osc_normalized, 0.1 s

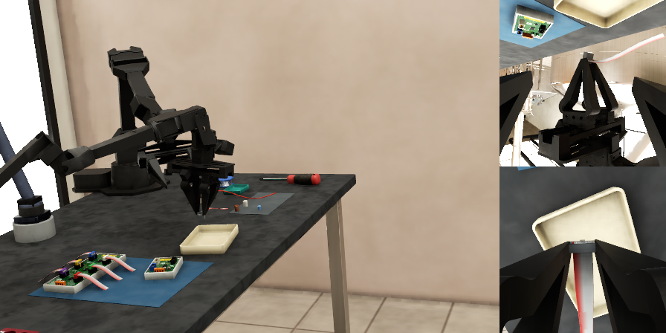R 491 -106 949, -6 -2 -100, -97 25 5, 16. L 409 -10 990, 50 -70 -51, 82 58 0, 66. Camera 1043 -1554 1376, -28 93 -22, 96 27 -9

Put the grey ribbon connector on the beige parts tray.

[-0.007, 0.013, -0.076, 0.003, 0.008, 0.111, 0.82, -0.003, 0.005, -0.003, 0.000, 0.000, 0.000, -0.98]
